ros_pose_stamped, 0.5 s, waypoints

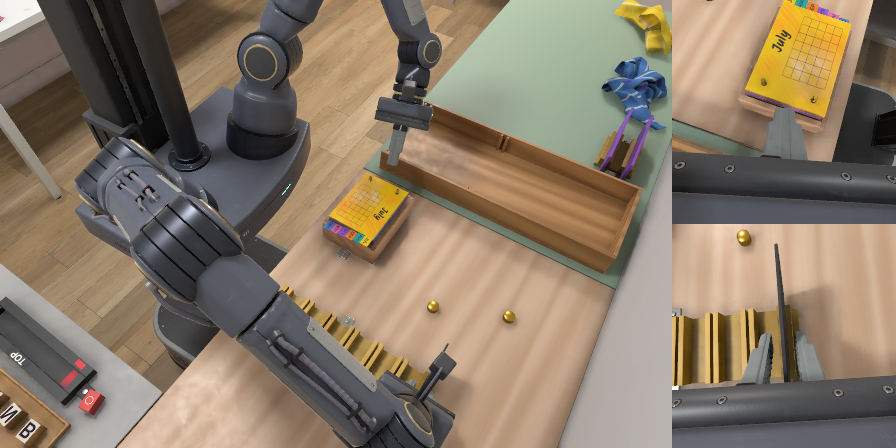R 613 -195 83, 0 57 -82, 100 -5 -4, 22. L 353 213 110, 14 -63 -77, -98 -22 0, 0. Base. Camera 626 -473 849, -31 51 -80, 85 52 0
right_pose: {position: {x: 0.6126, y: -0.1951, z: 0.0827}, orientation: {x: -0.694, y: -0.653, z: -0.205, w: 0.221}}
right_gripper: {position: 0.0224}
left_pose: {position: {x: 0.3534, y: 0.2132, z: 0.1096}, orientation: {x: 0.733, y: -0.588, z: 0.267, w: 0.214}}
left_gripper: {position: 0.0000}
base: {forward: 0.0000, left: 0.0000, turn_left: 0.000}

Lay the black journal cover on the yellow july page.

right_pose: {position: {x: 0.6126, y: -0.1950, z: 0.0864}, orientation: {x: -0.694, y: -0.654, z: -0.205, w: 0.221}}
right_gripper: {position: 0.0004}
left_pose: {position: {x: 0.3535, y: 0.2130, z: 0.1096}, orientation: {x: 0.733, y: -0.588, z: 0.268, w: 0.215}}
left_gripper: {position: 0.0004}
base: {forward: 0.0001, left: 0.0000, turn_left: 0.000}
